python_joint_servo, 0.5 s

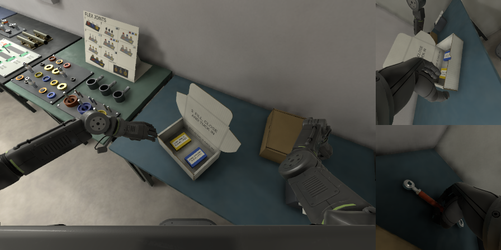R joints 35 13 48 41 -57 -68 85, 436 -576 -1, -1 -1 -100, -42 -91 1, 1, tips 14 28 90, 16 48 91, 5 37 55, -8 33 49, -18 33 44. L joints 31 57 -55 107 89 -45 -69, 441 163 133, 27 -11 -96, 4 99 -10, 44, tips 13 -11 104, 18 -67 105, 3 -67 105, -10 -68 102, -23 -69 92. Torso joints 845. Base. Head 0 56. Camera 125 0 703, 56 0 -83, 0 -100 0
right.servo_j([0.615, 0.235, 0.842, 0.716, -0.997, -1.183, 1.490])
right.gripper.move(0.001)
right.move_thumb(0.014, 0.028, 0.090)
right.move_index(0.016, 0.048, 0.091)
right.move_middle(0.005, 0.037, 0.055)
right.move_ring(-0.008, 0.033, 0.049)
right.move_little(-0.018, 0.033, 0.044)
left.servo_j([0.546, 0.998, -0.968, 1.869, 1.554, -0.785, -1.205])
left.gripper.move(0.044)
left.move_thumb(0.013, -0.011, 0.104)
left.move_index(0.018, -0.067, 0.105)
left.move_middle(0.003, -0.067, 0.105)
left.move_ring(-0.010, -0.068, 0.102)
left.move_little(-0.023, -0.069, 0.092)
torso.move(0.845)
base.move(0.000, 0.000, 0.000)
head.move(-0.002, 0.978)

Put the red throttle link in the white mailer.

right.servo_j([0.594, 0.155, 0.849, 1.036, -0.967, -1.339, 1.288])
right.gripper.move(0.000)
right.move_thumb(0.015, 0.034, 0.088)
right.move_index(0.017, 0.042, 0.089)
right.move_middle(0.005, 0.038, 0.053)
right.move_ring(-0.008, 0.034, 0.048)
right.move_little(-0.018, 0.034, 0.043)
left.servo_j([0.546, 0.998, -0.969, 1.870, 1.553, -0.785, -1.205])
left.move_ring(-0.010, -0.068, 0.103)
